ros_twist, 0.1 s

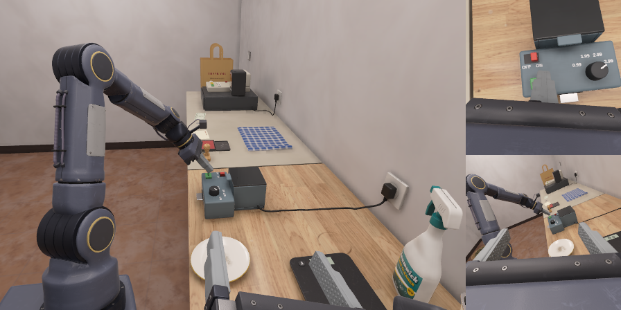R 372 -72 353, 2 100 -9, 95 -5 -30, 110. L 355 560 110, 60 -3 -80, -18 -98 -9, 0. Camera 295 -269 572, 15 88 -44, 99 -16 3

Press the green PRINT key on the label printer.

right_twist: {linear: {x: 0.000, y: 0.000, z: 0.000}, angular: {x: 0.00, y: 0.00, z: 0.00}}
right_gripper: {position: 0.110}
left_twist: {linear: {x: -0.001, y: 0.023, z: -0.040}, angular: {x: -0.17, y: -0.10, z: 0.37}}
left_gripper: {position: 0.000}
